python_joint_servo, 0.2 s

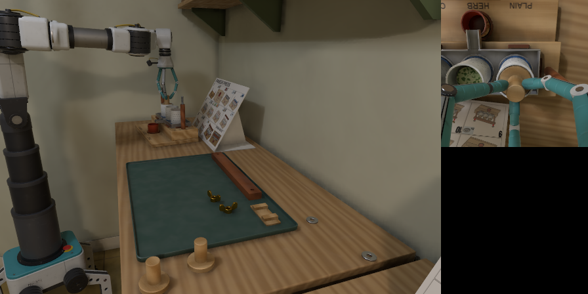R joints 87 15 -84 76 85 -95 13, 665 -9 174, -1 0 -100, 68 73 0, 21, tips 0 -16 199, 16 9 199, -14 8 199. Torso joints 431. Base. Camera -89 -1382 426, 60 74 -32, 78 -63 1
arm.servo_j([1.521, 0.253, -1.461, 1.320, 1.491, -1.653, 0.235])
arm.gripper.move(0.021)
arm.move_thumb(0.000, -0.016, 0.199)
arm.move_index(0.016, 0.009, 0.199)
arm.move_middle(-0.014, 0.008, 0.199)
torso.move(0.431)
base.move(0.000, 0.000, 0.000)

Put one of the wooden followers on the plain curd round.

arm.servo_j([1.513, 0.254, -1.463, 1.322, 1.484, -1.647, 0.236])
arm.gripper.move(0.006)
arm.move_thumb(0.001, -0.007, 0.196)
arm.move_index(0.004, 0.002, 0.194)
arm.move_middle(-0.003, 0.001, 0.195)
